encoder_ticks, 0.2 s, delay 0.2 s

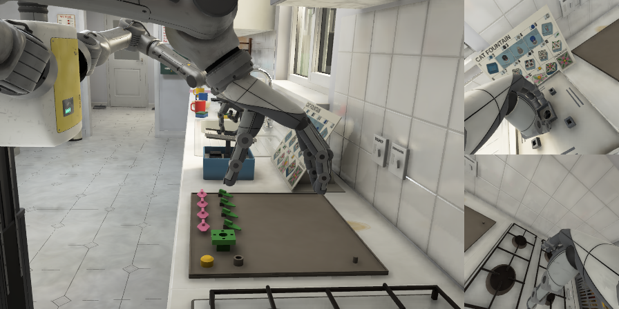R joints 66 108 -70 101 -88 48 -155, 548 -525 302, 0 0 -100, 98 -18 0, 104, tips 9 -10 133, 25 112 135, 6 113 135, -11 113 131. L joints 65 96 -85 117 70 -39 48, 575 468 170, -14 -7 -99, -99 2 13, 35, tips 14 -25 134, 26 -76 135, 7 -77 135, -11 -47 60. Torso joints 851. Base. Camera 434 -1070 479, 10 96 -25, 100 -9 3
2796,3280,1252,3197,1044,2596,285,104,9,-10,133,25,112,135,6,113,135,-11,113,131,2782,3140,1082,3381,2846,1603,2600,35,14,-25,134,26,-76,135,7,-77,135,-11,-47,60,851,0,0,2048

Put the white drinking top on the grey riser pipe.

2796,3280,1252,3197,1044,2595,284,104,9,-10,133,25,112,135,7,113,135,-11,113,131,2775,3135,1081,3377,2836,1609,2605,20,15,-51,126,24,-65,132,6,-65,131,-11,-46,61,851,0,0,2048
